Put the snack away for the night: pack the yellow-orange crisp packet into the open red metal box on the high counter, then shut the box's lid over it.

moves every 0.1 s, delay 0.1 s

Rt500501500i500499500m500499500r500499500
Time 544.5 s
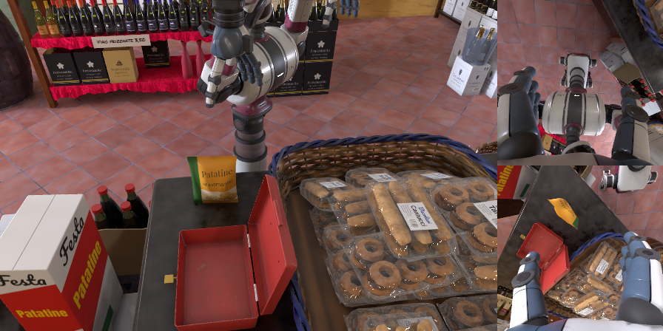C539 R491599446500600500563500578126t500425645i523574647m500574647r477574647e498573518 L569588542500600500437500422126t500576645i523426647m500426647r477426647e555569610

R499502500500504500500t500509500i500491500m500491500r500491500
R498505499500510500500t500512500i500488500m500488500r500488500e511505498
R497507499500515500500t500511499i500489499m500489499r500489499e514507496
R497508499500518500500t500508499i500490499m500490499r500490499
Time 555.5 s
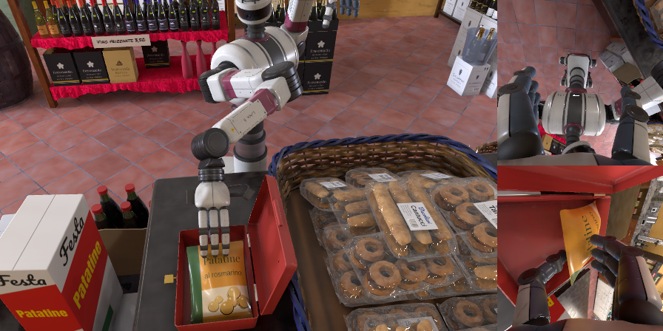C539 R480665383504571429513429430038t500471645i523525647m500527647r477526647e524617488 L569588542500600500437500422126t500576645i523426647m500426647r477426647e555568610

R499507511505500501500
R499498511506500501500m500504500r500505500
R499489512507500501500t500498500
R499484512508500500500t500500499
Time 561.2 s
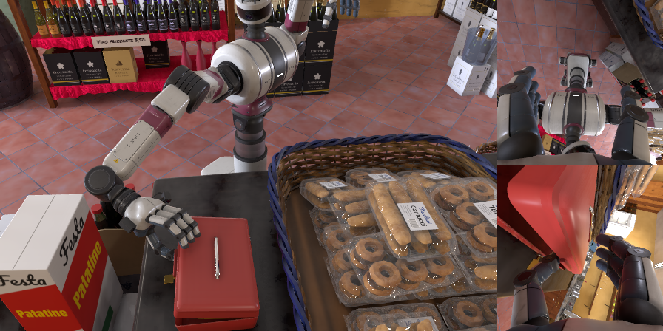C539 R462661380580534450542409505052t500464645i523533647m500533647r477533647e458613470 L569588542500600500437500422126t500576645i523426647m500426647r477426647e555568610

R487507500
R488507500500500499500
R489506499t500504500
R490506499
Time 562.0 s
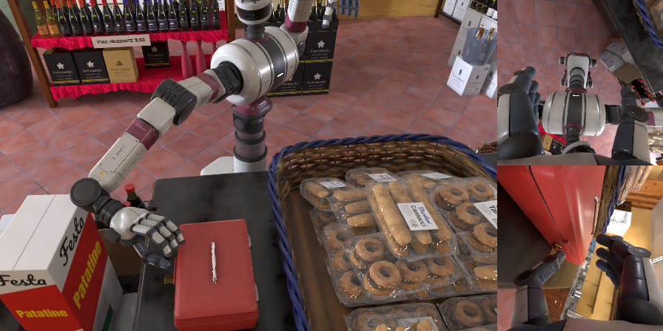C539 R454666379582530451537407504049t500467645i523533647m500533647r477533647e450620469 L569588542500600500437500422126t500576645i523426647m500426647r477426647e555568610

R499497501t500495500i500504500m500503500r500503500
R492485505t500487500i500512500m500512500r500512500
R485470509t500483500i500517500m500517500r500517500
R482462512
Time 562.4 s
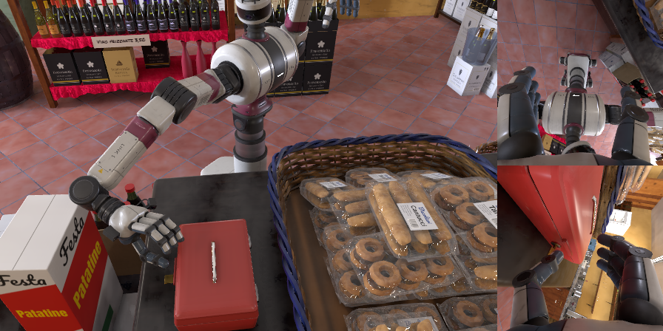C539 R453663380581531451537407504057t500462645i523537647m500537647r477537647e450619469 L569588542500600500437500422126t500576645i523426647m500426647r477426647e555569610

R482462512t500491500
R484469509
R488476507
R493487504
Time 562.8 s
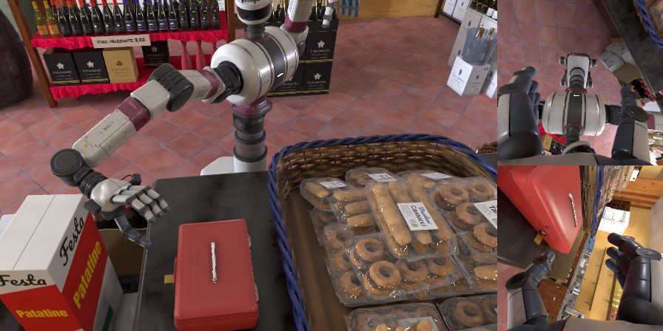C539 R446648384581531451537407504084t500449645i523550647m500550647r477550647e448612473 L569588542500600500437500422126t500576645i523426647m500426647r477426647e555568610

hold
R500500500
hold
hold
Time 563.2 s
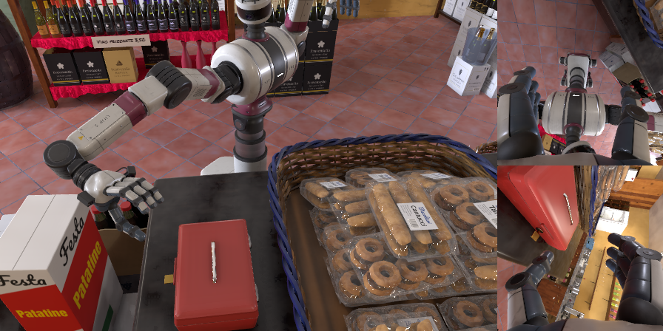C539 R444645385581531451537407504085t500448645i523550647m500550647r477550647e447610474 L569588542500600500437500422126t500576645i523426647m500426647r477426647e555568610

hold
hold
hold
hold
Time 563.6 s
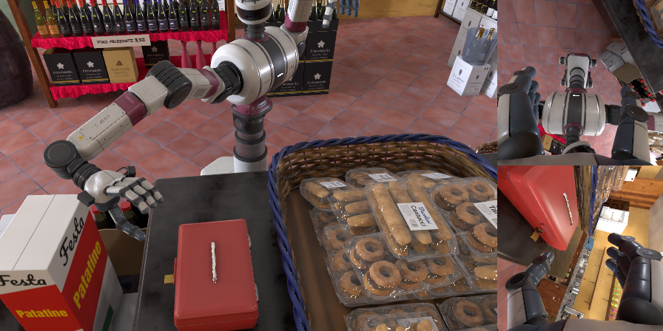C539 R444645386581530451537407504085t500448645i523550647m500550647r477550647e447610474 L569588542500600500437500422126t500576645i523426647m500426647r477426647e555568610

hold
hold
hold
hold
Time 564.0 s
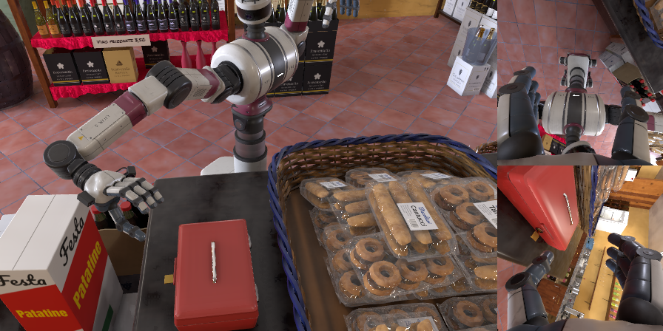C539 R444645386581530451537407504085t500448645i523550647m500550647r477550647e447610474 L569588542500600500437500422126t500576645i523426647m500426647r477426647e555568610

done
